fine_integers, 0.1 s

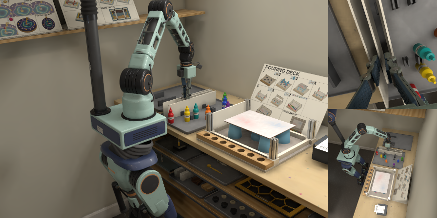R 501 248 952, 0 1 -100, 0 -100 -1, 13. Base. Camera -726 -1227 1647, 55 75 -37, 80 -60 -4
50121,24843,95247,-31340,61,55,1275,0,0,0

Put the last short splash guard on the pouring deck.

52841,24817,95147,-31345,62,6,1300,2,-2,1
